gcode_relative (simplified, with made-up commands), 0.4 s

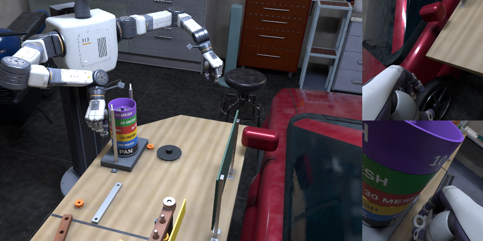R 465 -185 92, 11 10 -99, 66 -75 0, 12, tips 15 26 125, 15 64 126, 6 44 64, -10 42 57, -22 41 52. L 476 445 146, 0 0 -100, -100 -4 0, 22, tips 15 -21 125, 15 -73 126, 6 -44 74, -10 -40 66, -21 -39 60. Base. Camera 1562 -798 917, -61 59 -53, 68 73 3

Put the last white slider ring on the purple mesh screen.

T1 G91 G1 X20.4 Y-28.6 Z81.0 A-0.1 B0.2 C3.4 S0.0
T1 M100 (middle) 0.0 0.1 1.1
T1 M100 (little) 0.7 -0.9 1.5
T2 G91 G1 X0.0 Y0.0 Z0.0 A0.0 B0.0 C0.0 S21.1
